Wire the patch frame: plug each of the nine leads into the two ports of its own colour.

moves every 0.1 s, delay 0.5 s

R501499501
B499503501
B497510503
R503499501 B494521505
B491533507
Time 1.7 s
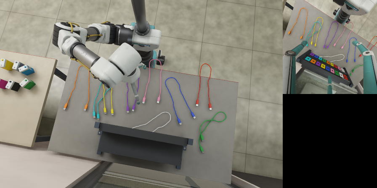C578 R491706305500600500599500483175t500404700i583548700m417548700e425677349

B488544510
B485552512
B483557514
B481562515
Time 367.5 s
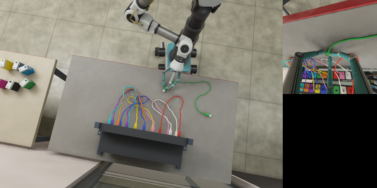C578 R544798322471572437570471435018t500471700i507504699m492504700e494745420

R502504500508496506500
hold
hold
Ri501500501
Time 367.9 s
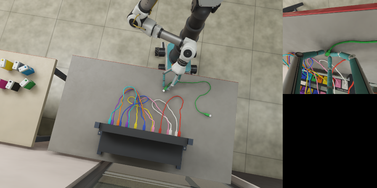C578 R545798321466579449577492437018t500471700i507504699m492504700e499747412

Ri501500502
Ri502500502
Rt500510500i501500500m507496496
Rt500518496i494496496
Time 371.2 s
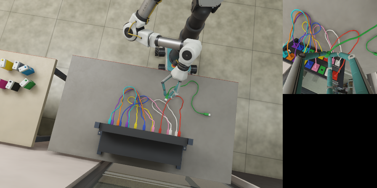C578 R540759295479581445594502466007t500481698i506502698m496502697e491735387

R493498461499495500500
R497499477
hold
hold
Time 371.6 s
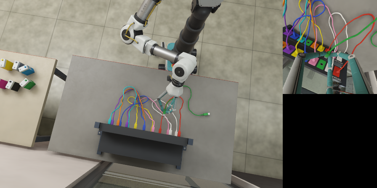C578 R536758274485581443597501477007t500481698i506502698m496502697e490729378

hold
hold
R501498496500501499500
R500498491501501499500
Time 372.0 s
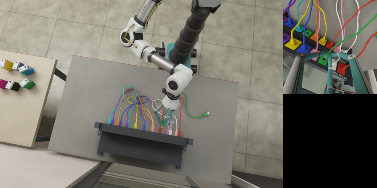C578 R534758261489581442598501482007t500481698i506502698m496502697e490726374

R500498488
R499499488501501499500
R500498490
R499498492
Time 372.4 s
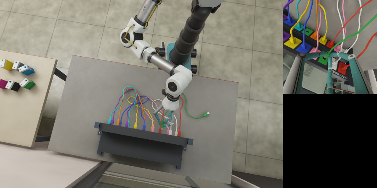C578 R534758261489580441598501482007t500481698i506502698m496502697e490726373

R499498492
R499499492
R500498493
hold
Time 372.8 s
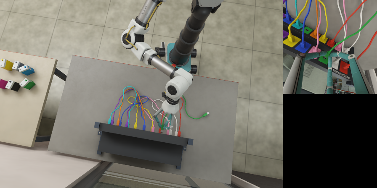C578 R533758257489581443598499481007t500481698i506502698m496502697e492725371

hold
hold
hold
R501499498500500503500
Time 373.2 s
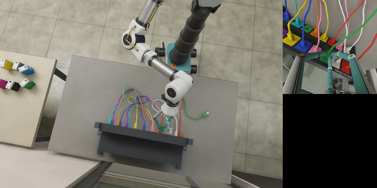C578 R533758255489581443598499481007t500480699i507501698m498502696e493725369

R501499497500500505500
R501499497500500501500
R499498497499500496500
hold
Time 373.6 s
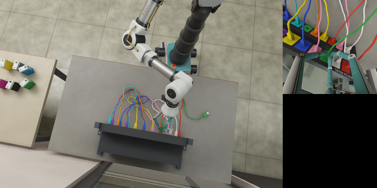C578 R533758254489581443598499481008t500480699i507501698m498502697e493725369

R499498498499500499500
hold
hold
hold
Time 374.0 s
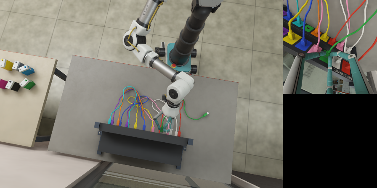C578 R533758254488582443598501480008t500479699i507501698m498502696e494724368

Rt500491500i505503500m492505502
Rt500489500i509505500m487507503
R501499498t500489500i508505500m486508504
Rt500493500i504503500m493504502
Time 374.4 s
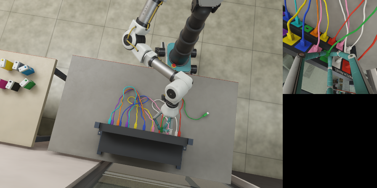C578 R532758254489581443598499480008t500479699i507501698m498502696e493724369

Rt500499500i497500501m500500501
Rt500502501i496499501m503498501
Ri496498500m506496500
Rt500502500i498499500m504497499
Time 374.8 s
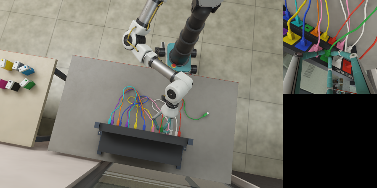C578 R532758253489581443598500480027t500469698i515505698m489507699e494724368

Rt500501500i498500501m500500499
Ri499501501m498501500
Rt500499501
Rt500499500
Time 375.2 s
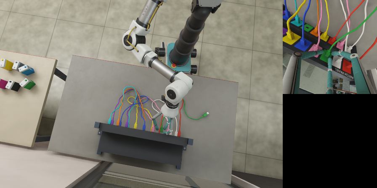C578 R532758253489581443598500480023t500469699i512505699m491505700e494724368

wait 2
R501499506500499500500
R501500512500498500500
R501501516
R501502517499498500500
R501501513
hold
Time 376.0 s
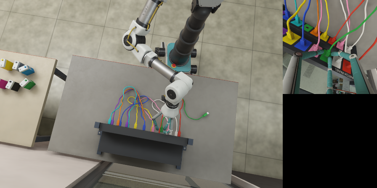C578 R532758253489581443598500480023t500469699i510505699m491505699e493724369

R501499503500499500500
hold
hold
hold
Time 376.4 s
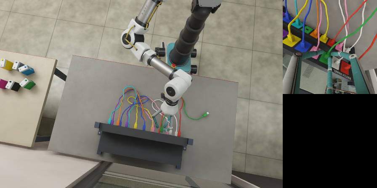C578 R532759258490581442598499482023t500469699i510505699m491505699e491725373

Rt500508502i490495497m509495497
Rt500510501
Rt500512500m508495497
Rt500514498
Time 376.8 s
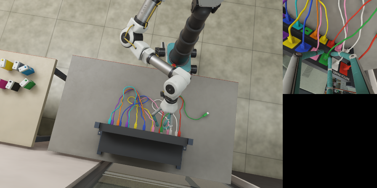C578 R532759259491581442599499484023t500469699i510505699m491505699e490725373

Rt500513498
Rt500514497
Rt500516496m511492495
Rt500516495m514487492
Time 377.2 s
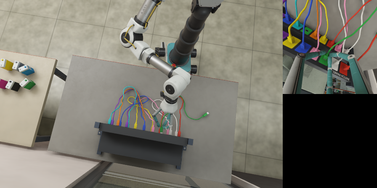C578 R533759258491581442599499484008t500479700i504501698m494503698e490725373

Rm512485492
Rm511482492
Rm509480492
hold
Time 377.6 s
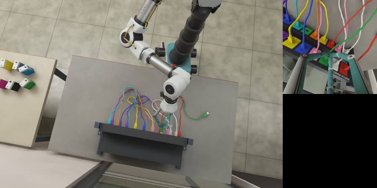C578 R532759259491581442599499483005t500487700i504503698m495506699e490725373

hold
R501498499
R500498496
R500498493
R499498489
R498497483m505493498
R497497479m507489496
R497497478m509484495
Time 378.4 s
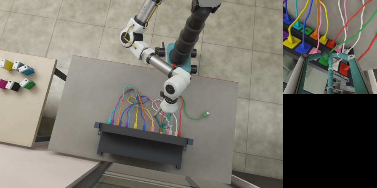C578 R532759258491581442599499484004t500487700i504503698m496505698e490725373

R498499484i492495496m508480493
R499499491i489493495m509480492
R500500496i493495497m509480492
R500500500
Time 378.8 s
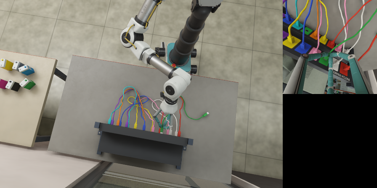C578 R532759258491582443599500483004t500488699i505503698m497507698e491725371

R501500502
R501500502
Ri496498499m506491497
Rm509486495
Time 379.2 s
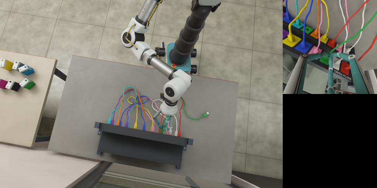C578 R532758256491582443599499483004t500488699i505503698m497506698e492724370

Rm510483493
R501500500i496497498m509480492
hold
Rt500492499i503501501m504484494
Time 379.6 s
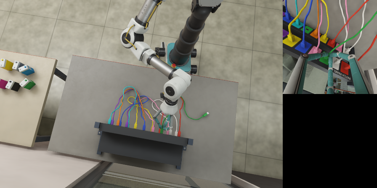C578 R532758257491581442599499483004t500487699i505502698m496505698e491725371

Rt500494498m502486495
Rt500494497m501489496
Rt500492499i500501501m499495499
Rt500488501m498501501
Rt500489502m496506503
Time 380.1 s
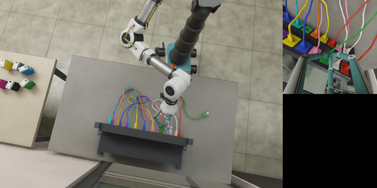C578 R532759257491581442599499484004t500487699i505503698m496505698e491725372

Rt500497502m496510504
Rt500502501m495511504
Rm498505502
Rm501495499
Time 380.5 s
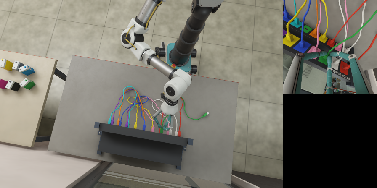C578 R533759256491581442599499484013t500476697i508504699m495502696e491725372

Rm502492499
Rm502493499
hold
Rm501495499
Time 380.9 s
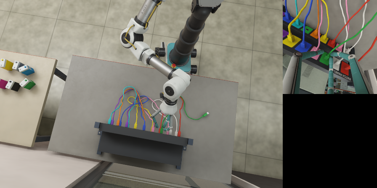C578 R532759257491581442599499484024t500471699i508504700m491514701e490725372

R501497502m501494499
R502490505m501493498
R504482510500499501500m502492498
R511477515500494501500m503493497
